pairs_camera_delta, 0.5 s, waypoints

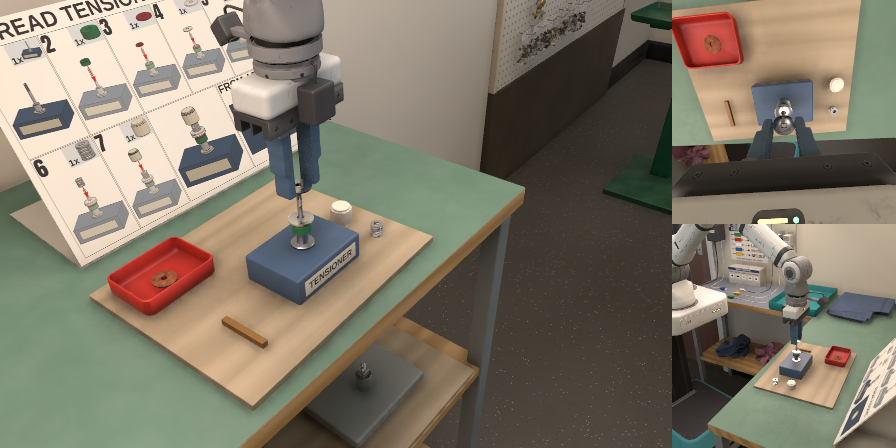R -41 -48 645, 5 82 57, 62 -47 63, 28. Camera 457, -4 -82 -57

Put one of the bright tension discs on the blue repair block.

position x=+0 y=+9 z=+6 rotation rx=+0.1 ry=+0.0 rz=+0.1 grip=-5
